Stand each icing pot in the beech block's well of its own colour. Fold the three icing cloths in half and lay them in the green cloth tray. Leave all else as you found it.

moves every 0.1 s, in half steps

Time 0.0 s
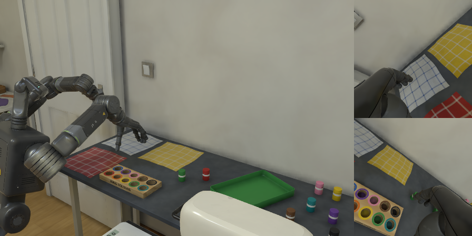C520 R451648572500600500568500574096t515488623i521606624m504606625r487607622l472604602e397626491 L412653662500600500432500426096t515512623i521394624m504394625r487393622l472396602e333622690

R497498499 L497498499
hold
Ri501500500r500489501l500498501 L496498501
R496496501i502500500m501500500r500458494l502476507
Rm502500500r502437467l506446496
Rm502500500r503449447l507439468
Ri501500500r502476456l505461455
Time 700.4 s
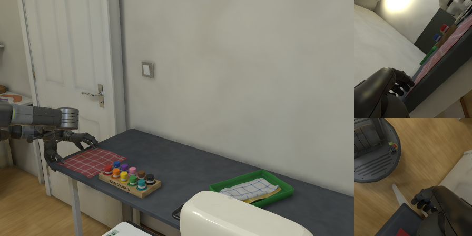C520 R347714650561574472440566545079t515497624i521591626m504591625r487592622l473592608e381632601 L379713692570570485441568544066t515491624i521408625m504411625r487414622l473416611e264678685

R496494501i500496500m500495500r500496500l500497501 L494496502t500491499i500506500m500503500r500502500l499498499
R496494501t500501500i500501500m500499500r500496500l500497501e499508496 L496494501t500499500i500506500m500505500l499498499
R496494501t500507501i500498500m500499500r500496500l500497500e498512494 L496496501t500499500i500506500m500505500r500503500l499498499
R497496499t500500499m500498500r500499500l499501500 L496496501i500506500m500504500l499497498
R496496501t500505500i500496500m500495500r500496500l499499499 L496496501t500499500i500506500m500504500r500503500l499497498
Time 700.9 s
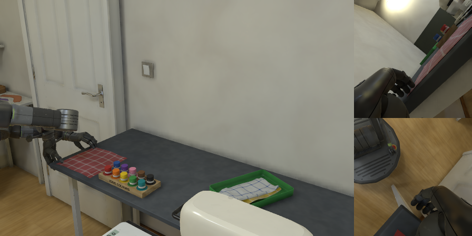C520 R346713651561574472440566545071t515501625i521588626m504587625r487586622l473585610e381634601 L378712693570570485441568544059t515488624i521412625m504416625r487417622l473418611e263677686

R496496501t500509499i500496500m500495500e497508499 L496496501i500507500m500504500l499497498
R496494501t500511500i500496500m500495500r500495500l500499499e498514494 L494496502t500497500m500505500r500504500l499502498
R496494499t500510500i500496500m500496500l500497500e498516494 L496496499t500497500i500506500l499492498
R496496499t500505500i500496500m500495500r500496500l500495500e499512496 L496496499t500496500i500506500m500504500r500504500
R496496501t500504500i500495500 L496496499
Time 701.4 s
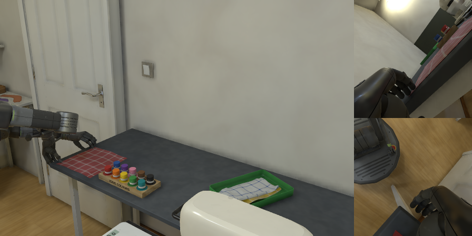C520 R345712651561574472440566545057t514509625i521582626m504580625r487581622l472582609e380637600 L377712694570570485441568544051t515485624i521417625m504421625r487422622l472411609e261677686

R496496501t501504500i500495500m500496500r500495500l500496500 L496496501t500496500i500506500m500505500r500503500
R496494501t500505500i500495500m500497500e497510497 L496496501
Rt500505500l500498500e498514494 Lm500503500
R499498498t500505500 Li500505500
Rt500505500 L499498498
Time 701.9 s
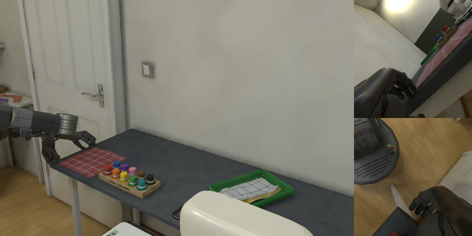C520 R344711652561574472440566545048t515513625i521576626m504576625r487576622l472578609e380639600 L376711695570570485441568544044t515481624i521420625m504424626r487425622l472410609e261677687

Li500505500
Rt501506500i500496500m500498500r500495500l500495500 Lt500499500i500501500r500502500
R499496498t501505500i500497500m500499500r500496500l500496500 L499496498500502500500
R501492497t500503500i500501500m500502500r500501500l500501500 L501492497498502501500t500502500m500499500r500499500l500501500
R505490496t500498500i500508500m500507500r500509500l500509500 L502488495497504503500t500506500i500498500m500494500r500493500l500505500
R506492494t500494500i500509500m500508500r500511500l501508500 L504488494497504503500t500507500m500493500r500492500l500503500
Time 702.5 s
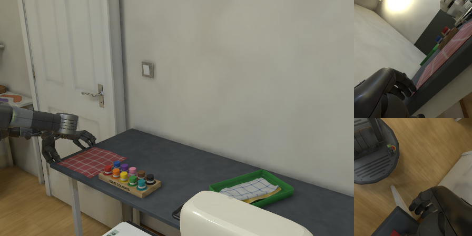C520 R345710652561574472440566545045t515516625i521576626m504577625r487576622l472578609e380638600 L376710694569571483441568544045t515482624i521421625m504424626r487424622l472412609e261677688

R506496492t500497500i500504500m500503500r500505500l500505500 L506492494497504503500t500506500l500502500
R507500491t500494500i500506500m500506500r500506500l501504500 L506498492497504503500t500506500i500496500m500495500r500495500l500499500
R508502493t500497500i500503500m500503500r500503500l500503500 L506500492496506501500r500496500
R506502494t500493500i500507500m500507500r500507500l500506500 L505502490494506502500t500505500i500495500m500495500r500495500l501500501
R504502494t500497500i500503500m500503500r500503500 L506502492495504504500l500497500
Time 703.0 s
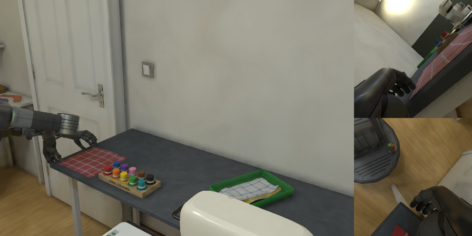C520 R347710650561574472440566545061t515509625i521585626m504585625r487586622l473587609e381638598 L378710693566571477441568544060t515491624i521416625m504415626r487415622l472413609e264676689

R504502494t500493500i500506500m500506500r500506500l500506498 L506502492497504503500t500505500i500495500m500495500r500495500l500496499
R506504492l500504499 L506502492497506503500t500504500l500496499
R506504492t500493500i500506500m500506500r500507499l500506498 L506502492497506503500t500506500i500495500m500495500r500495500l500495498
R504504494i500505500m500505500 L506502492497504503500t500504500
R503506497t500496500i500504500m500504500r500504500l500503499 L502506495
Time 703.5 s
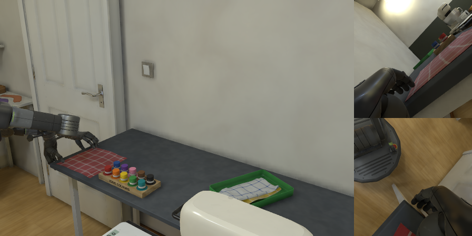C520 R348712649561574472440566545079t515500625i521593626m504593625r487594621l472595607e382638597 L379711691563573472441568544074t515498624i521409626m504409626r487408622l472406608e268675689

R501510497 L499508498
R499510498 L497508499
R497506499m500501500 L499506496
R499502498
hold
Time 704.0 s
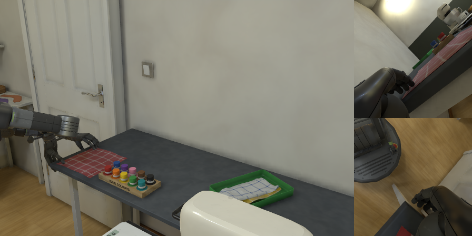C520 R348714649561574472440566545084t515497625i521595626m504596625r487596622l472597606e382639597 L379713691563573472441568544076t515499624i521407625m504408626r487408622l472405607e268675688

Rt500501500 L499500498i501500500
Rt500502500
L501500497
R501502497t500502500 L501502497
L499504498i500502500
Rt501503500 L499504498
R501502497 L501504497
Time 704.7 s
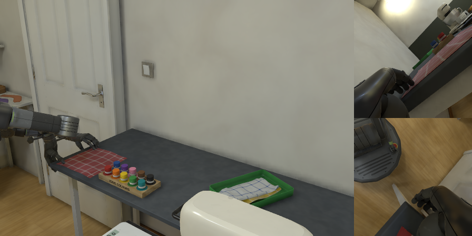C520 R348714649561574472440566545084t515496624i521595626m504596625r487596622l472597606e382640597 L379714691563572472441568544078t515499624i521406625m504407625r487408622l472405607e269676688

Rt501504500 L501504497
R499502498 L499506498i500504501
R497502499t501505501 L497506499
R496502499 L496506499m501502500
R494502502t501506501 L494506502i500505501
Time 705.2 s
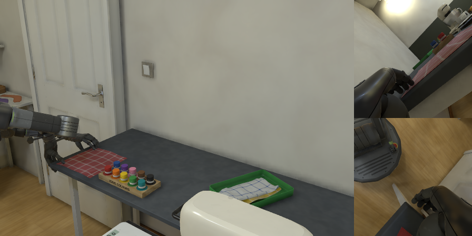C520 R348714649562574472440567545086t514495624i521595626m504596625r487596622l472597606e381640597 L379714691563572472442568544079t515499624i521405625m504406625r487408622l472405607e269676688

R492502503t502507501 L492504503i500506501
R491500503t501509501 L492504503i500507501m500504500
R491500503 L491506505i500509501m500505500
R489502504t501510502 L489506506m500506500
R489502504 L489506506i501510501
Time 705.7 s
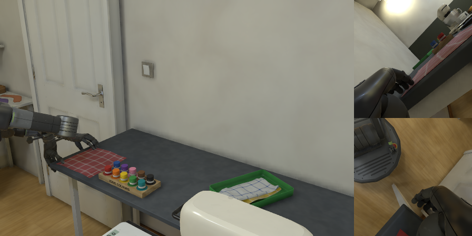C520 R347715650562574472441567545086t515494623i521595626m504596625r487596622l472597606e380640598 L378714691563572472442568544079t515499624i521404625m504405625r487408622l472405607e268676688

R489502506t502512502 L489506506i501511501m500507500
Rt502513502 L491506505
R494500502t502514502 L493506505i500512501m500508500
Rt501515502
Rt501516502 Li500513500m500508499
Rt501517502
Rt501518502 L493508505i500513500m500508499
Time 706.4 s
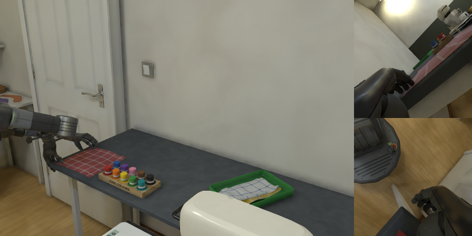C520 R346715651562574472441567545087t515494624i521595626m504596625r487596622l472597606e379640599 L377714692563572471442569544077t515499624i521406625m504407625r487408622l472405607e268676688

R492502503 L491508505m500507500
R491502505t502519502 L490508508i500513501
R487502507 L488508508
R486502507t501520502 L486508509i499513501
R486502507t501521501 L486508509
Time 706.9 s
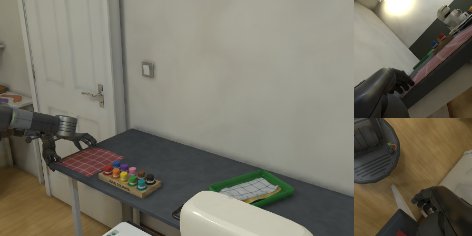C520 R345715652562573472441567545086t515494624i521595626m504596625r487596622l472597606e378641600 L376714693563572471442569544076t515499624i521407625m504408625r487408622l472405607e267676689

R486500507 L487508511
R486502507t501522501 L487508511i500513501
R486502509t502521501 L487508511
R488502508t502522501 L489508510
R486502509 L489508510i500513501m500506501
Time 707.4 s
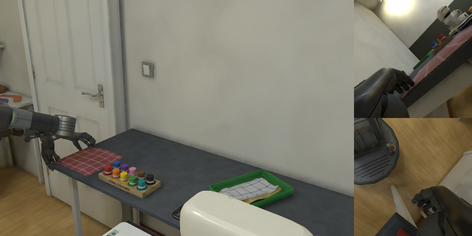C520 R343714653562573472441567545084t515496624i521595626m504596625r487596622l472597606e377641602 L374714694563572471442569544076t515499624i521407625m504409625r487408622l472405607e265675689

R486502507 L487508511
R486502507 L487508511m500505500
R486502507t501522502 L486508509
R486502509 L486508509
R486502509t502522502 L486508509
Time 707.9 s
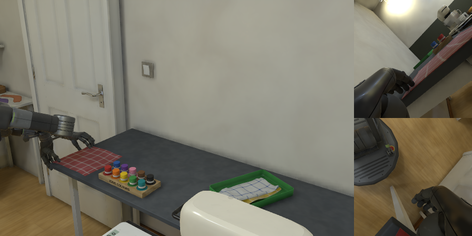C520 R341714655562573472441567545084t515497624i521595626m504596625r487596622l472597606e375641603 L372713696563572471442569544076t515499624i521408626m504409626r487408622l472405607e264675690

R486500507t501523501 L487508511
R486502507 L487508511
R486502509 L489508510m501504500
R486502509 L488508508
R486502507 L488508508
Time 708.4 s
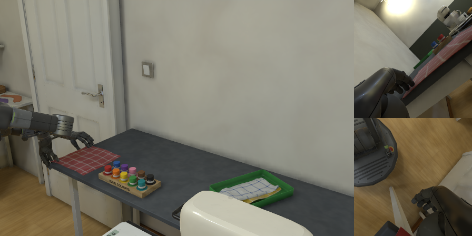C520 R339714656562573472441567545082t515498625i521595626m504596625r487596622l472597606e373641605 L370713697563572471442569544076t515499624i521408626m505408626r487408622l472405607e263675690

R487502507 L490508508m500504499
L492508507
Lm500503499
Rt502520501
hold
Rt502519501 Li499513500m499503500
R492502503 L493506505m499502501
R491502503e494512496 L492506507
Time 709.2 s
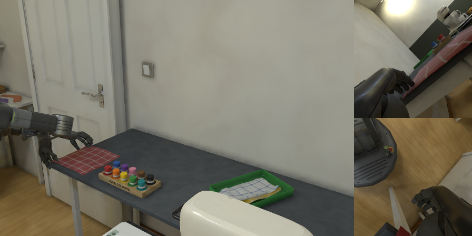C520 R338714657562573472441567545082t515499625i521595626m504596625r487596622l472597606e373641606 L369713698563572471442569544076t515499624i521408625m504408625r487408622l472405607e262675690

R489502506t501518501e492518494 L492506507i500513500
R489504506e492520494 L492506507
R491502503503500503500t500504501r500497500l500498501e495518493 L492506507t500497500i500505500m500501499r500505500l500505502
R492496501504498505500t500506501i500499500m500499500r500495500l500496502e500516487 L495502504t500492501m500502500r500506500l501506502
R497494499t501510501i500497500m500497500e502514487 L497498503t500492501
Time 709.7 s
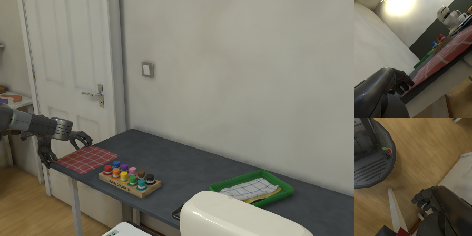C520 R337714658561574473440566545082t514498625i521595626m504596625r487593622l472595607e371646604 L368714698563572472442568544074t515496625i521407625m504407625r487411622l472409609e261675690

R501494497t501515501i500494501m500496500e500514487 L500496500t500493500m500504500r500503500l500503501
R502494495t500497500i500498500m500496500r500497500l500497501e500514489 L502494499t500495500i500506501
R501494496t500495499i500498499m500495500e499514490 L503494497t500495500i500507501m500504500r500502500l500502500
R501494496t500494499i500494499m500495500r500496500l500496501e499514490 L503494497t500501499m500504500r500503500l500503500
R503492497i500498499m500495500r500496500e499512490 L503494497t500501499i500504500m500505500
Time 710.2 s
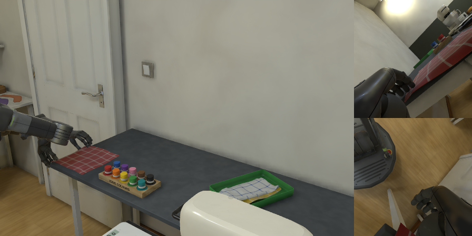C520 R337712657560575474439565545077t515497625i521589625m504589625r487589622l472590609e371649601 L369712698563573472441568544060t515488625i521412626m504412625r487415622l473414610e261674691

R505494496i500495500m500495500r500495500l500495500e497512491 Lt500499500m500505500r500504500l500503500
R505496496i500499500m500499500r500495500e497514491 L503494497t500498500i500503500m500505500
R502496495t500506501i500497500m500499500r500496500l500496500e497510492 L502494495t500496500i500504500m500505500r500504500l500504500
R502494495t500502500i500498500m500498500r500498500 L502494495t500497500i500504500m500505500
R503494497t500507500i500495500m500495500r500495500l500496500 L502494495t500496500i500504500m500505500r500504500l500503500
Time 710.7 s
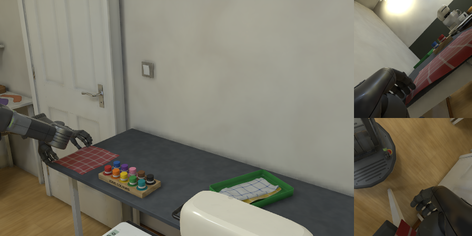C520 R338711656560575474439565546070t515499625i521585625m504585625r487582622l472584609e371652599 L370711698563573472441568544053t515486624i521417626m504419625r487421622l472419610e261674691

R504496494t500509499i500495500m500495500l500496500 L504494494t500496500i500505500m500505500l500503500
R504494494t500510500i500495500m500495500r500495500l500495500 L504494494t500496500i500505500m500505500r500505500l500503500
R502494495t500511500i500495500m500495500r500496500 Lt500496500i500505500m500505500l500503500
R503494497t500512500i500495500m500495500r500495500l500495500 L503496497t500496500i500505500m500505500r500505500l500503500
R503494497t500511500i500495500m500495500 L502494495t500496500i500506500m500505500l500503500
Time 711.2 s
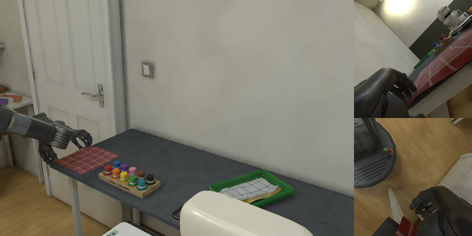C520 R339710656560575474439565546048t515514625i521577625m504577625r487575622l472577609e372651598 L371710697563573472441568544041t515480624i521423626m504425626r488426622l472423610e261674691

R504494494t500511500i500495500m500495500r500495500l500495500 L502494495t500496500i500506500m500506500r500505500l500504500
R504494494t500504500i500495500m500495500 L503496497t500496500i500506500
R502494495t500504500i500495500m500495500r500495500l500495500 L503496497t500496500i500506500m501506500r500504500l500504500
R503494497t500505500i500495500m500495500 L503496497t500496500i500507500l500504500
R505494496i500495500m500495500r500495500l500495500 L502496495t500496499i500504499m500503499r500505500l500507500
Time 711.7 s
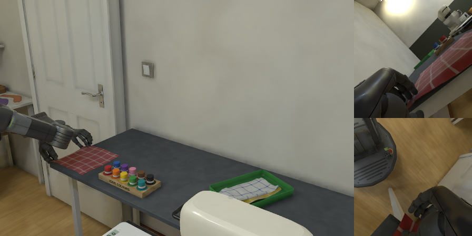C520 R340709655560575474439565546030t515524625i521569625m504569625r487568622l472570609e373651598 L371709696563573472441568544029t515474625i521430626m504431626r488432622l472429610e262674691

R505496496t500505500i500495500m500495500 L502496495t500499500i500505499m500504499r500503500l500502500
R502496495t500505500i500495500m500495500r500495500l500495500 L502496495t500496500i500508499m500506499r500505500l500505500
R502494495t500505500i500495500m500495500 L502494495i500506500
R502494495t500504499i500498500m500499500r500494500l501494500 Lt499496500i500506500
Rt501509498i500496499m500497499r500494500l501494500 L501498497t500498499i500503499m500501499r500504500l500505500
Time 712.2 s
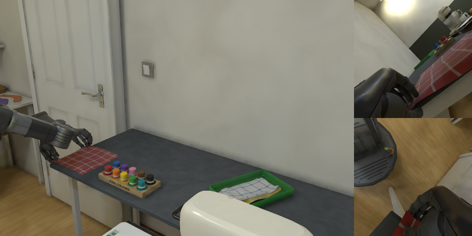C520 R341708654560575474439565546016t515530625i521562625m504562626r487562622l472564609e374650597 L372708696563573472441568544018t515469624i521435626m504437625r488438622l472436610e262674691

Rt500502500i500499500m500499500r500498500l500498500 Lt500493498i500506498m500503499r500505500l500505500
Rt500505498i500497499m500498499r500497500l500497500 Lt500499500i500504499m500501500r500501500l500502500
Rt501509497i500496499m500497499 Lt500495499i500506499m500502500r500502499l501502500
Rr500497500l500497500 Lt501492498i500508498m500503499
Rt501505499 Lt501489497i500510498r500502500l500502500
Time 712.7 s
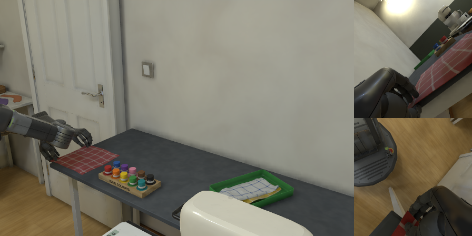C520 R341708654561575474439565546007t515536623i521557624m504559624r487557622l472558609e374650597 L372708696563573472441568544010t516463623i521437626m504438625r488442621l473440610e262674691

Lt500503501i500503499m500501500r500499500l500499500
Rt500501500i500501501m500501501 Lt499502501i500505499m500501500r500501500l500501500
Ri500502501 Lt499502501m500501500r500502500l500502500
Rt500500501r500499500l500499500 Lt500499500
Lt500501501i500504499
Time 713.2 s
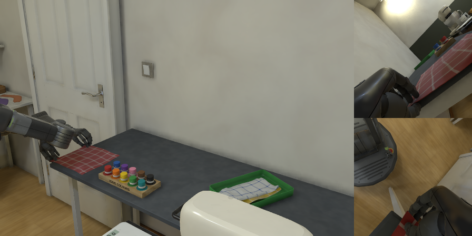C520 R341708654561575474439565545008t515536624i521558625m504559625r487555622l472557609e374650597 L372708696563573472441568544008t515461623i521438626m504439625r488444622l472443610e262674691

Rt500504499i500498499m500498499 Lt500498499i499506498m500502499
Rt501506498i500497499r500498500l500499500 L499500498t500497499i499507498m500503499r500501500
R503498497t501507498i500497499m500497499 L499498498
hold
R501498497m500499500 L500498500
R501498497 L499496498
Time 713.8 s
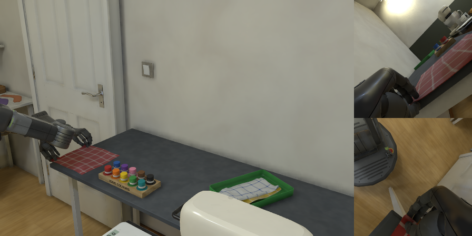C520 R341707654561575474439565545003t515538623i521556624m504556624r487553622l472556609e374650597 L373708695563573472441568544003t515459622i521440625m504441624r488445622l472443610e262674691

R503498497l500499500 L499496498t500499500l500501500
Ri500498500 L501496497i500505499
R501498497
R501498497 L501496497m500501500r500501500
Rt500504499m500499500r500499500 Lt500499500i500504499l500501500
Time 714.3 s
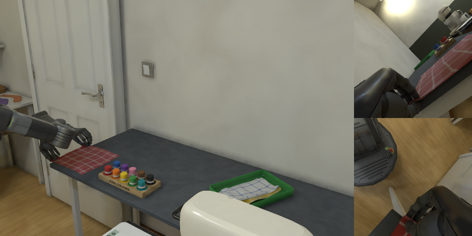C520 R342707654560575474439565545001t516540623i521555625m504556624r487553622l472555609e375650596 L373707695563573472441568544001t516458622i521442625m504442624r488446622l472444610e262674691

R501498497
Rt500504499 Lt500498499m500501500r500501500
Ri500498499l500499500
Rt500504499 Li500504499
Lm500501500
hold
Lt500498500
hold
R499498498 L499496498l500501500
R499496498499498503500 L499494498501500502500i500505499m500501500r500501500
R501492497498496505500 L501492497m500502500
R503488497496496506500 L503486497
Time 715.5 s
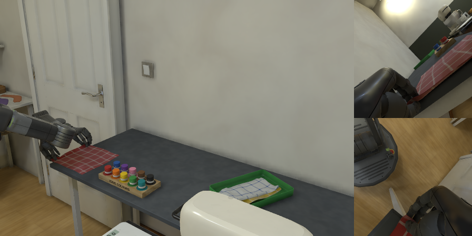C520 R342706654560576474437564544000t516541623i521556624m504555624r487553622l472554609e375649596 L373707695562573472440567544000t516458623i521444625m504444625r488448622l472446610e262673692

R503484497494496506500i500497500r500499499 L503482497503500501500t500497499r500501500l500501500
R503480497492494507500m500499500 L501478497i499504498
R501478497494492506500 L501478496503500503500t500496499
R501478497494492508500t500504499r500499500l500499500 L502478495
R502478495494494508500i499497499m500499500 L502476495503500503500i500504499m500501500
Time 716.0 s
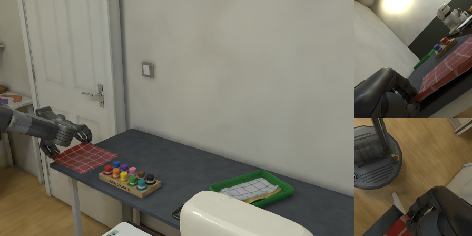C520 R342702654556578473431562536000t515541623i521555625m504555624r487552621l472554609e376647597 L373702695561575474439565545000t515457623i521444625m504444625r488449622l472446610e260672694

R504476494494494508500 L502476495503500503500
R502476495494494508500m500498500 L503476497503498503500
R503478497496492508500r500499500l500499500 L502478495503498503500m500502499r500501500l501501500
R505478496496494508500t501504499 L504476492505498502500i500505498
R504478494496494508500 L504476494505498502500e494486519
